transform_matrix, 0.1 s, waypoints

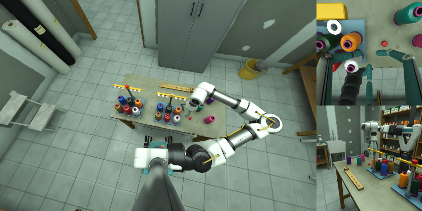R 356 -224 162, 0 0 -100, -65 -76 0, 40, tips 0 -26 199, 23 13 199, -22 13 199. Base. Camera 75 -7 1033, 36 2 -93, 3 -100 0
matrix: 0.756 -0.654 -0.004 0.356 -0.654 -0.756 0.002 -0.224 -0.005 0.001 -1.000 0.162; gripper: 0.040; thumb: 0.000 -0.026 0.199; index: 0.023 0.013 0.199; middle: -0.022 0.013 0.199
base: 0.000 0.000 0.000

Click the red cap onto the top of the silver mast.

matrix: 0.757 -0.653 -0.033 0.344 -0.654 -0.757 -0.014 -0.283 -0.015 0.032 -0.999 0.095; thumb: 0.000 -0.027 0.199
